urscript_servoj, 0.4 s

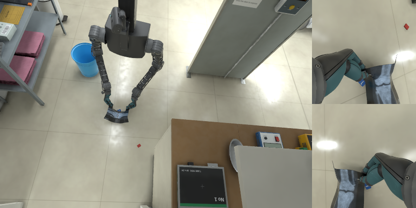R joints -19 13 -28 93 -5 -40 151, 366 -87 101, 59 66 -47, 0 -58 -81, 0, tips 15 40 124, 21 50 125, 5 49 125, -12 47 122. L joints -21 11 -26 93 -5 -40 148, 358 90 101, 59 -66 -47, 1 -58 82, 0, tips 15 -40 124, 20 -50 125, 5 -51 125, -12 -46 121. Torso joints 20. Base. Camera 1106 244 1910, -43 6 -90, -16 98 15
servoj([-0.3275, 0.2225, -0.4886, 1.6151, -0.0884, -0.7062, 2.6280]) # right
rq_move(255) # right
set_thumb([0.015, 0.040, 0.124]) # right
set_index([0.021, 0.050, 0.125]) # right
set_middle([0.005, 0.049, 0.125]) # right
set_ring([-0.012, 0.047, 0.122]) # right
servoj([-0.3661, 0.1952, -0.4481, 1.6313, -0.0839, -0.7044, 2.5786]) # left
rq_move(255) # left
set_thumb([0.015, -0.040, 0.124]) # left
set_index([0.020, -0.050, 0.125]) # left
set_middle([0.005, -0.051, 0.125]) # left
set_ring([-0.012, -0.046, 0.121]) # left
set_torso([0.020])
set_base([0.000, 0.000, 0.0000])

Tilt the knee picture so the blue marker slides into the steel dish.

servoj([-0.1910, 0.2037, -0.4950, 1.5079, -0.0168, -0.7323, 2.5923]) # right
rq_move(254) # right
set_thumb([0.016, 0.064, 0.113]) # right
set_index([0.019, 0.031, 0.116]) # right
set_middle([0.005, 0.043, 0.122]) # right
set_ring([-0.012, 0.044, 0.121]) # right
servoj([-0.2291, 0.1772, -0.4565, 1.5256, -0.0206, -0.7273, 2.5516]) # left
set_thumb([0.018, -0.065, 0.113]) # left
set_index([0.019, -0.031, 0.116]) # left
set_middle([0.005, -0.043, 0.121]) # left
set_ring([-0.012, -0.045, 0.120]) # left
